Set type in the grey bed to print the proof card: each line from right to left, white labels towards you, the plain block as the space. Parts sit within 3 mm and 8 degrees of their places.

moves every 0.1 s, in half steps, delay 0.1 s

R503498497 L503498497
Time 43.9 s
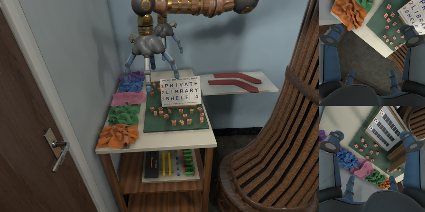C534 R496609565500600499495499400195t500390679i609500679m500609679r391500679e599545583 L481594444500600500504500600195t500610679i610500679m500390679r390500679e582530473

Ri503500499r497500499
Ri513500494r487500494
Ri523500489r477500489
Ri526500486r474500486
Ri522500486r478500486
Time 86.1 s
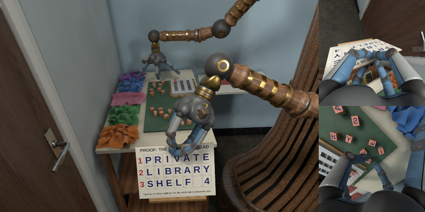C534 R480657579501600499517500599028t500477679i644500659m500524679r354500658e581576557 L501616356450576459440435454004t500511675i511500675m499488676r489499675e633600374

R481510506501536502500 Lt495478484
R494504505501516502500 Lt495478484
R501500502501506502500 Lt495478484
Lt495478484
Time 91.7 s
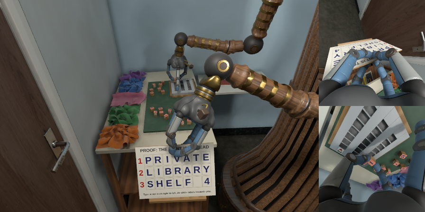C534 R512656563486598515401486498019t500480679i637500664m500519679r363500665e624598537 L502616356450576459440435454004t500511675i511500675m499488676r489499675e633600374

R501516502 Lt495478484i466482470
R503514501 Lt495478484
R502512499 Lt495478484
R503508497 Lt495478484
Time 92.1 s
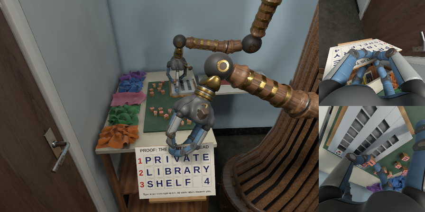C534 R511660564488598514401488499019t500480679i637500664m500519679r363500665e623597539 L501616356450576459440435454004t500511675i511500675m499488676r489499675e633600374

R504504498 Lt495478484
R504500498 Lt495478484
R506500495 Lt495478484
R508500494497500497500 Lt495478484m516538465
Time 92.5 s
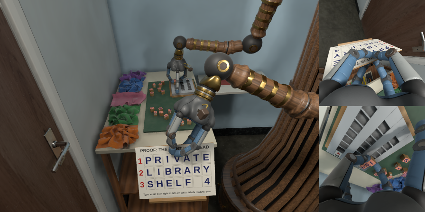C534 R512661563488598514401488499019t500481679i637500664m500519679r363500665e623598538 L502616356450576459440435454004t500511675i511500675m499488676r489499675e633600374

R504502498492500493500 Lt495478484
R498504505486500489500 Lt495478484
R493504510482500484500 Lt495478484
R492504512481500482500 Lt495478484
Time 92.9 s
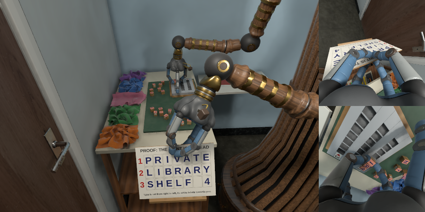C534 R512662563493599509400493499019t500481679i637500664m500519679r363500665e620596543 L502616356450576459440435453004t500511675i511500675m500488676r489499675e633600374

R494504507486500489500 Lt495478484
R499502503491500495500 Lt495478484
Lt495478484
R502496499 Lt495478484
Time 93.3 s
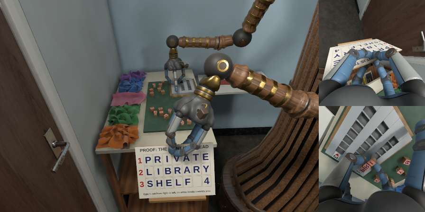C534 R511664564502600498400502500019t500481679i637500664m500519679r363500665e613591553 L501616356450576459439435454004t500511675i511500675m500488676r489499675e633600374

Lt495478484
Lt495478484
Lt495478484
Lt495478484
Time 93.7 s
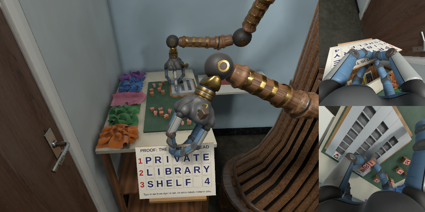C534 R511663564502600498400502500019t500481679i637500664m500519679r363500665e613591553 L502616356450576459440435454004t500511675i511500675m500488676r489499675e633600374

R503500501 Lt495478484
Lt495478484
Lt495478484
Lt495478484
